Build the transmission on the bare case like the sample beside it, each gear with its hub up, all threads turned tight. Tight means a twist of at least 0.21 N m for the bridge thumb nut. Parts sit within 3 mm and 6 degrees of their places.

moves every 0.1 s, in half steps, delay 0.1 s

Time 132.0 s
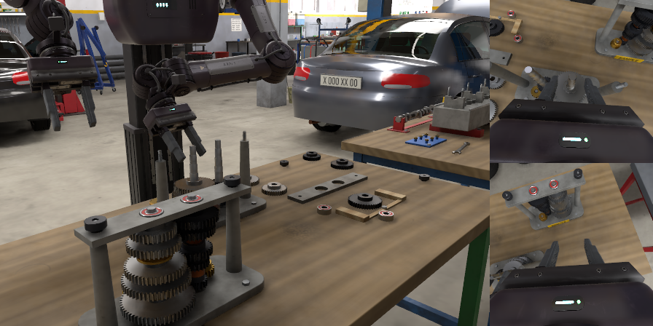C517 R427544445530582452415500447050e337468505 L473568495551573456435500424052e523525564

L572440515499490502500
L594470519501486503500
L605494523502484504500
L605508523502486501500
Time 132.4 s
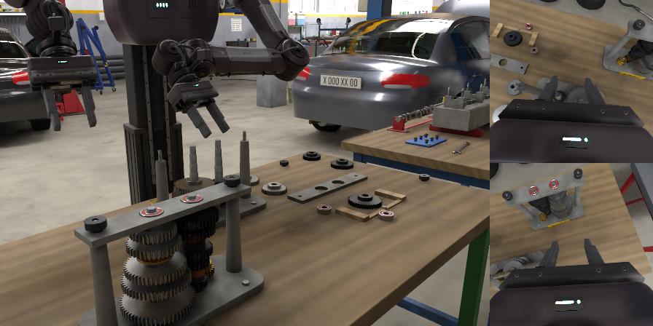C517 R427544445530583452415500447050e338468505 L492560499553575461442499418052e535525574

L605514523501486503500
L604516525501484503500
L600516532501486503500
L596516541501486503500
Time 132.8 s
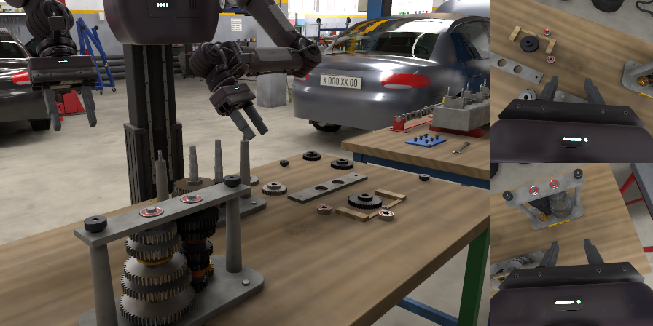C517 R427544445530583452415500447050e337468505 L515564504555577468451499413052e545524589

L590514556501486503500
L580512569501488503500e531478581
L571512580502490501500
L561510588502492501500
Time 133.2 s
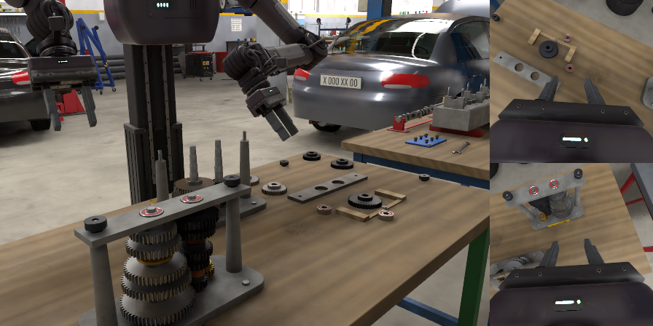C517 R427544445530582452415500447050e337468506 L533567519557578474460499408052e552519608

L550508595502492501500
L543508600502492501500
L540508601500494500500
L540506601499494502500
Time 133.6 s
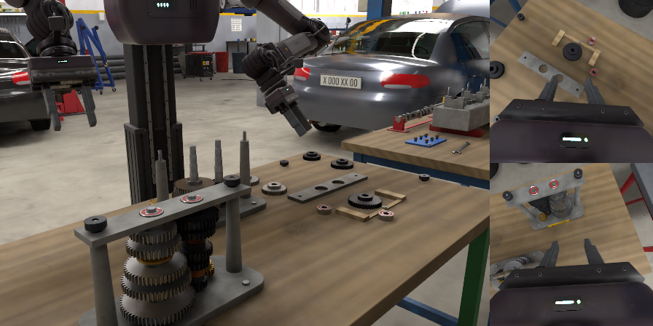C517 R427544445530582452415500447050e337468506 L542569537557579477464499407052e556510624

L538506600501494503500
L537508601502494501500
L531506584502494501500
L521504555500496500500e497466524
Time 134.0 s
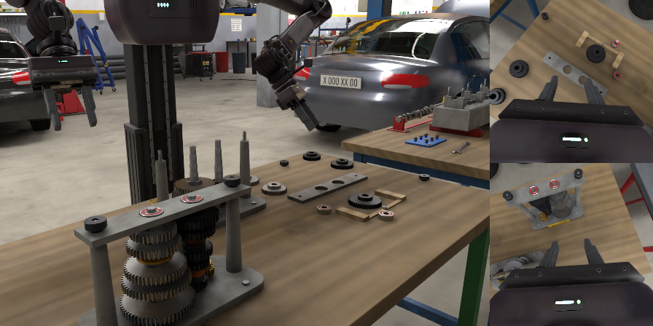C517 R427544445530582452415500447050e337468505 L552570561557580480469499405052e559487642

L511504537e493488515
L510502529500498500500e490494520
L510502529e479500532
L509502531502498501500e472502539
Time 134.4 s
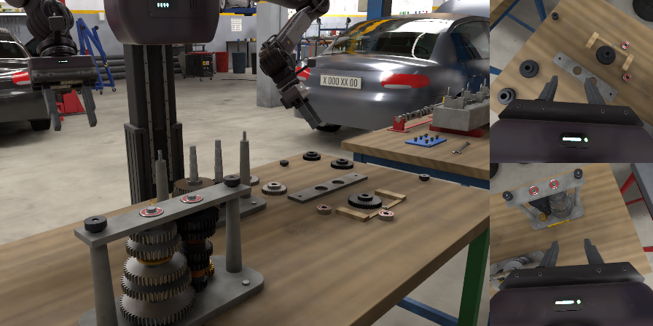C517 R427544445530583452415500447050e337468505 L554571567557580481470498405052e556485647

L510502534e464504544
L511500532500498500500e455508548
L512500531500496500500e450508549
L512500531e446506547
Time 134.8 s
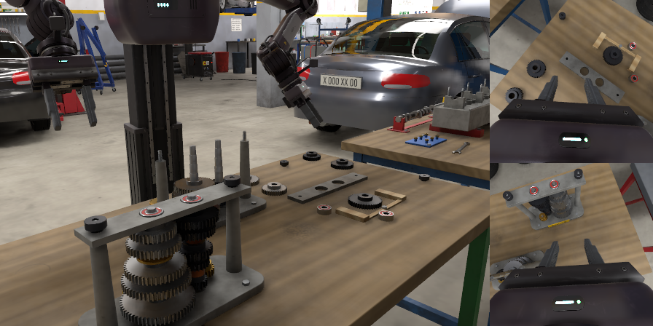C517 R427544445530582452415500447050e337468505 L556571573556581482471498404052e550486655

L512502531e431508552
L512502531500498500500e394528560
L512500531e353548559
L512500531e328556542
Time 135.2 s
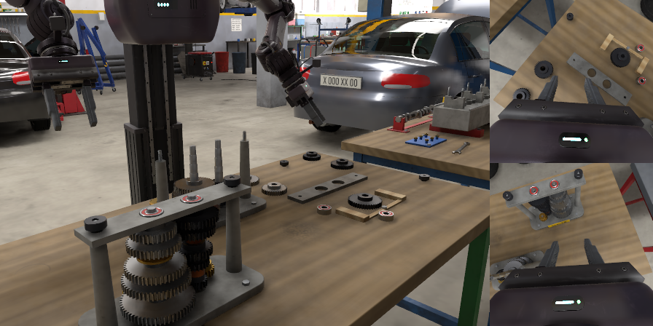C517 R427544445530583452415500447050e338468505 L559572580557581483473499404052e523492670

L512500535500498500500e317552518
L513502540500496500500e328540495
L515504544e360524481
L518504548500498500500e394512478
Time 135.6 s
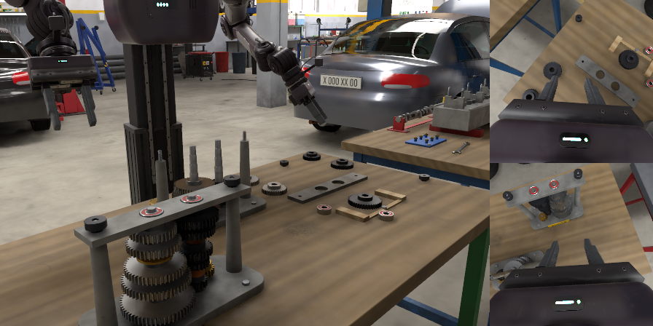C517 R427544445530582452415500447050e338468505 L562572589557581485474500403052e487501671

L522504557499496502500e416506477
L529506576499494502500e425504474
L535508593499494502500e433512467
L537508601499494502500e448524462
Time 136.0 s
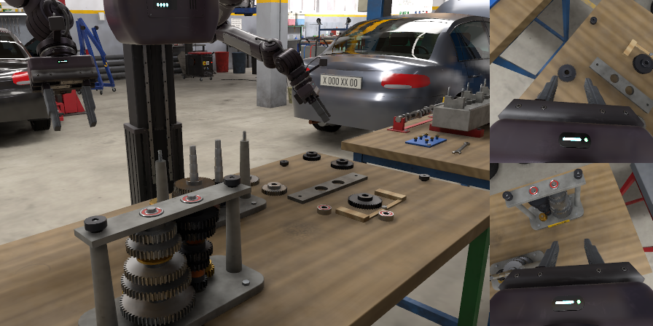C517 R427544445530583452415500447050e338468505 L569573605557581487478499402052e469502665

L534510602501494503500e464532460
L531516600502494501500e475538457
L519528593502494501500e476544451
L489552568501494503500e467534450
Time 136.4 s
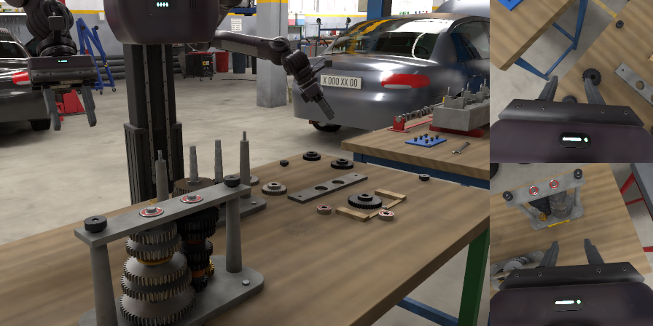C517 R427544445530582452415500447050e338468505 L575576625557582489482500402052e464508658

L461568535502494501500
L442568496e458486477
L437558469500498500500e469470500
L450544467e484472511
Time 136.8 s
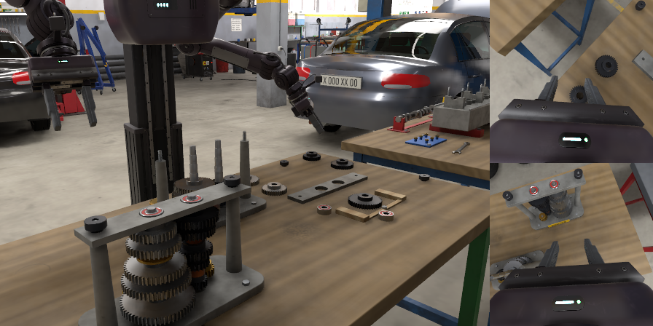C517 R427544445530582452415500447050e338468505 L564592627556582491485500401052e454509650

L467530478e493480512
L483514490
hold
hold
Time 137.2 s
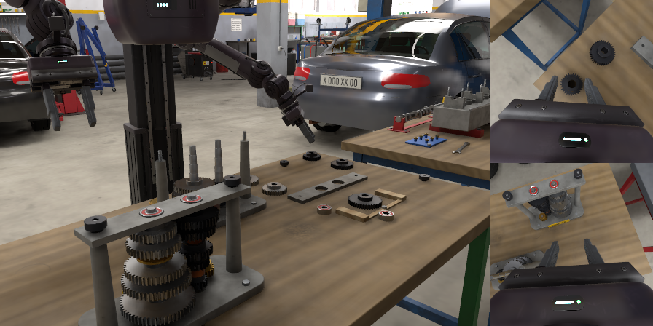C517 R427544445530582452415500447050e338468505 L559596624556582492486500401052e453507651

hold
hold
L502502501
L503502502
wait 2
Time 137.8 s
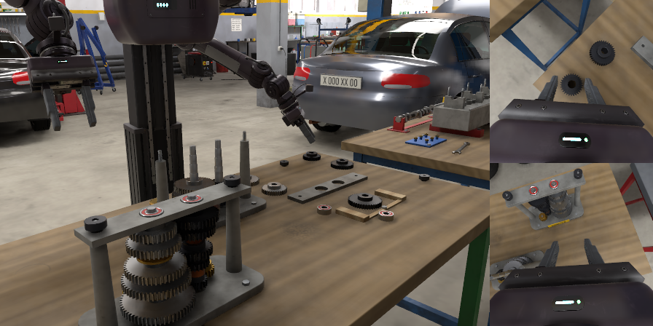C517 R427544445530583452415500447050e338468505 L559596624556582492486500401052e453507651

L503516499
L505534496
L507540497
L504540498
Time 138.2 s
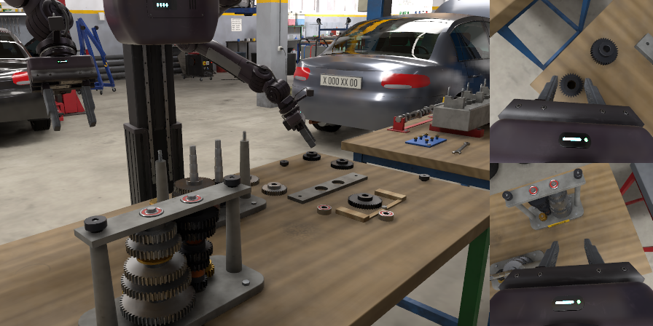C517 R427544445530582452415500447050e338468505 L560601624556582492486500401052e455509650

L503534499
L502524501
L499512502
L499504502
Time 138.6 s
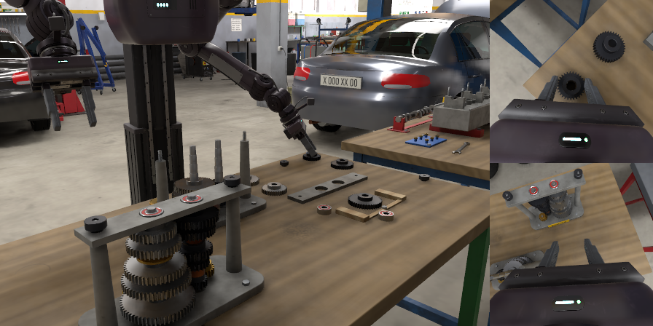C517 R427544445530583452415500447050e338468505 L560607623556582492486500401052e457513649

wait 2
L502500501500500500460
L502500501500500500460
L499500502500500500460
L499500502
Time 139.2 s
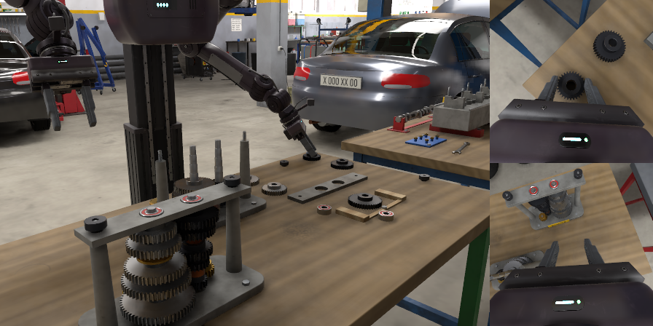C517 R427544445530583452415500447050e338468505 L560607623556582492486500401052e457513649

hold
L501500503500500500462
hold
hold
L503488499
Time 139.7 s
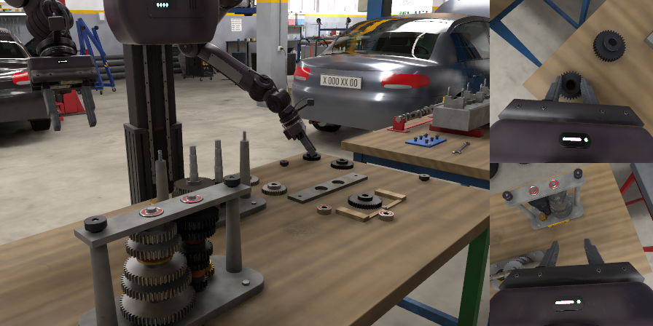C517 R427544445530583452415500447050e338468505 L560607623556582492486500401037e457513649

L507464492500502500500
L520450475500506500500e501496505
L536450447500512500500e521514503
L549458427500514500500e540528503
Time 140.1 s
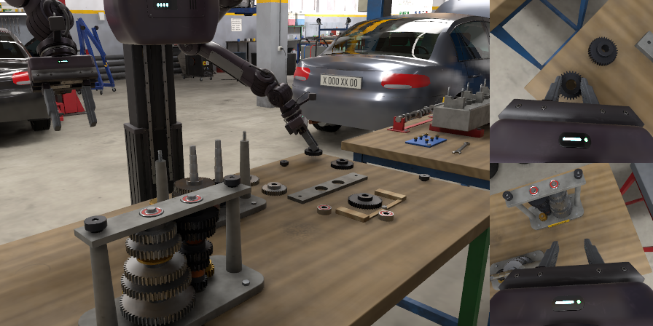C517 R427544445530582452415500447050e338468505 L562601620556582491484500401037e457512650

L554466418498516499500e553536501
L547472414498516499500e554538495
L532472407500516500500e548538489
L516470403500516500500e541534485
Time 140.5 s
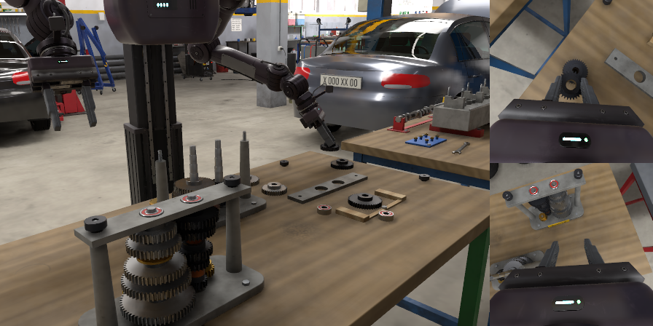C517 R427544445530583452415500447050e338468505 L573593602554582484472500404037e468519650

L500470402498514499500e534528483
L487474401498514499500e528522484
L477476402498514499500e544514501
L470476405498512499500e565508516
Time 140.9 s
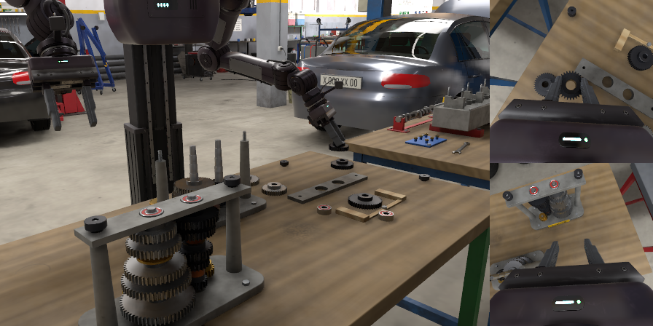C517 R427544445530582452415500447050e338468505 L573587577552582477460500408037e479526648

L465478407500510500500e586504519
L462478405500510500500e606504510
L462480407500512500500e609508493
L461480409497512501500e596514471
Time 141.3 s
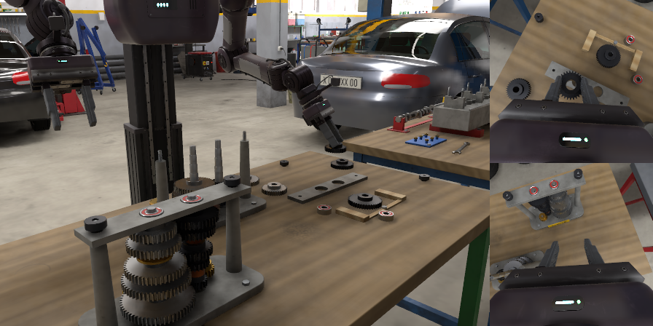C517 R427544445530582452415500447050e338468505 L565582555550582473453500412037e501527649

L459480408497510501500e598514456
L458478407500510500500e602512442
L457478409500512500500e586512430
L450476412499512502500e566512425
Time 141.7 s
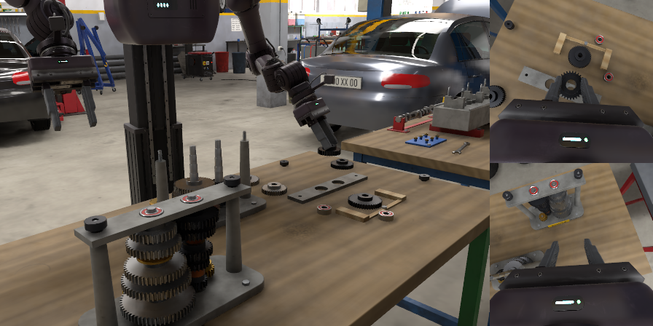C517 R427544445530583452415500447050e337468505 L557578534548582469446500416037e523530638

L440474417499514502500e558508423
L429472427498516499500e555502423
L419470440498516499500
L411470454499516502500
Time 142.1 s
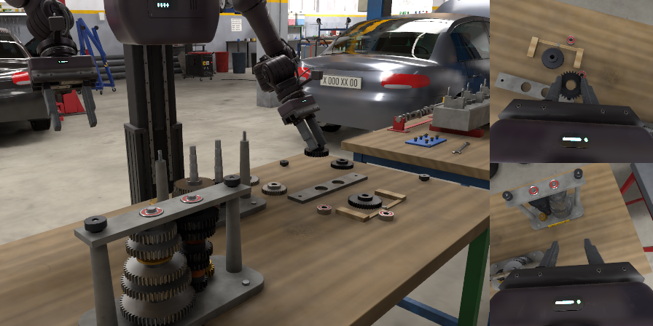C517 R427544445530583452415500447050e337468505 L545574518545582465438500421037e533530625

L406470467499516502500
L398468479500516500500
L396468487500516500500
L396470491499516502500
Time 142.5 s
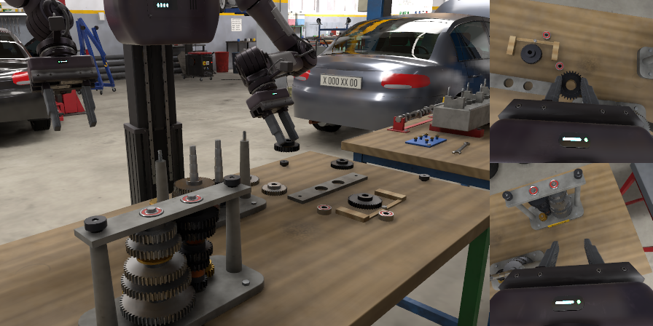C517 R427544445530583452415500447050e337468506 L522567509540582460429500430037e547524604

L394470495499516502500
L395470496499516502500e493492419
L396470494499516502500e478498419
L408474494500514500500
